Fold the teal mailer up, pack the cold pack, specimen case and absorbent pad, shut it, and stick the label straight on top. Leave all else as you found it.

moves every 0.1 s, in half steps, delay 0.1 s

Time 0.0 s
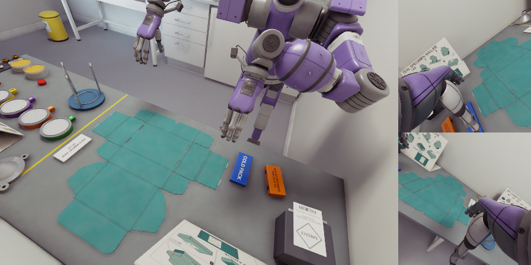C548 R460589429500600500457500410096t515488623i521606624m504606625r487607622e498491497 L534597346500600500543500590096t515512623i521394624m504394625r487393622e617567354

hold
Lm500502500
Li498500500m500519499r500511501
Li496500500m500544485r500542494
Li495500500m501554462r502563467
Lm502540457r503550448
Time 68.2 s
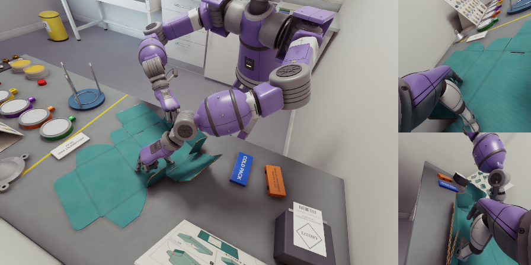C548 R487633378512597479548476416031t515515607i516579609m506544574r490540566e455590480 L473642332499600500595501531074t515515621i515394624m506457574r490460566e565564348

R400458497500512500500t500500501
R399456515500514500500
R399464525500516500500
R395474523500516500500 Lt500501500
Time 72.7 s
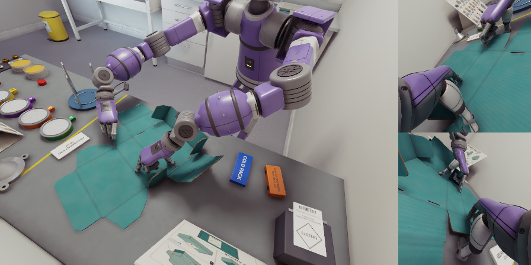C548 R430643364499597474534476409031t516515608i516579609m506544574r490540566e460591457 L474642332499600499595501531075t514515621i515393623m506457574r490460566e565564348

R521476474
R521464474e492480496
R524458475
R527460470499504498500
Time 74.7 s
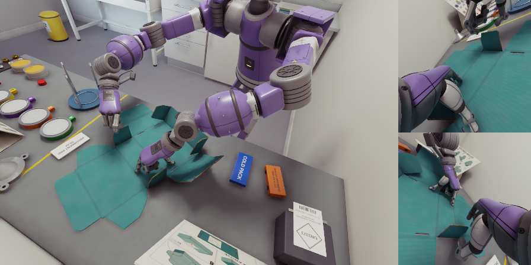C548 R436626366499597475529476407032t516515608i516579609m506544574r490540566e454583468 L474642332499600499595501531075t515515620i515392623m506457574r490460566e565564348

R497498617508490494500e484490602 L510480520510514500500
R505506616507494492500e492494603 L513480528516522501500t502501500i502496498
R507514612505498494500e499496598 L516490531518530501500t497498502i499501500
R502528603505498494500e505496591 L518504534520534503500t496497502i499503501
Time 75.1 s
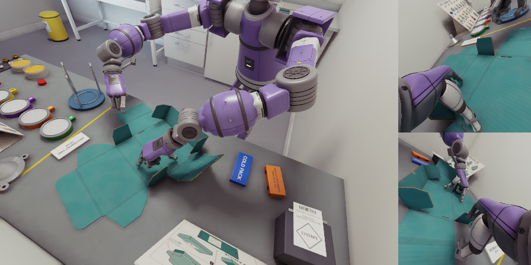C548 R436627390504598479532479408032t516514608i516579609m506544574r490540566e452582489 L476640338500600509599499516076t518515621i516392623m506457574r490460566e569566346

R494540582504498495500 L518506534520534503500t497497502
R481554559 L517508532520532503500
R473560540 L514510529520532503500
R481542522502500499500 L510518520514520502500i500498499
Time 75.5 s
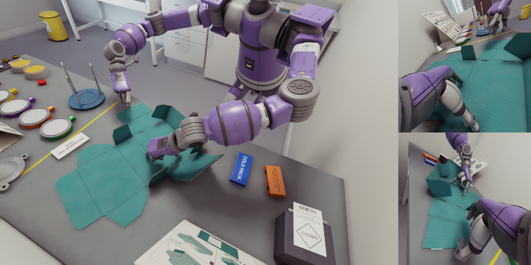C548 R434637404506598481533480408032t516514608i516579609m506544574r490540566e454584498 L480641345501597522600500493070t516512623i516396624m506457574r490460566e572575346

R493516508 L504524509506508501500
L504522505
Li500496499
Li500495499
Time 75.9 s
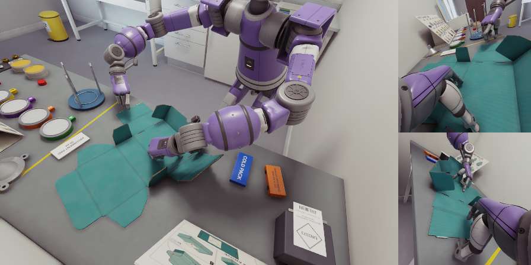C548 R433639405506598481533480408032t516514608i516579609m506544574r490540566e454585498 L480642346502597525599501490072t515514622i515397625m506457574r490460566e571577347

Lt500498501
R499504498 Li501496499
R503522498 Lt500497501i501496499
R509538496500498500500
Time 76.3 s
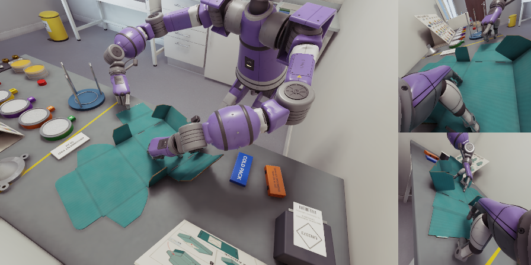C548 R433641405506598481533480408032t516514608i516579609m506544574r490540566e454585498 L480642346502597525599500489073t515513623i515393623m506457574r490460566e571577347

R511530492 L504520502
R512514489 Li500499500
R512504486
R512504486 Lt500496501
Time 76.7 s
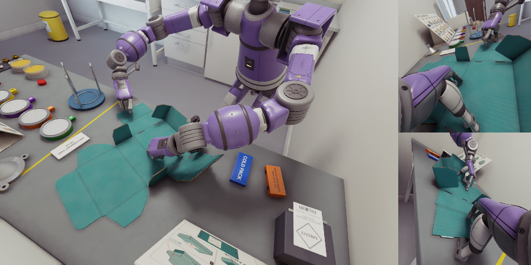C548 R435644403506598481533480408032t516514608i516579609m506544574r490540566e455587496 L480642346503597525599500489074t515513623i515393623m506457574r490460566e571577347

R509504488 Li500501500
R510502490
R510490490t501502500
R509472488t501503500 Lt501494502
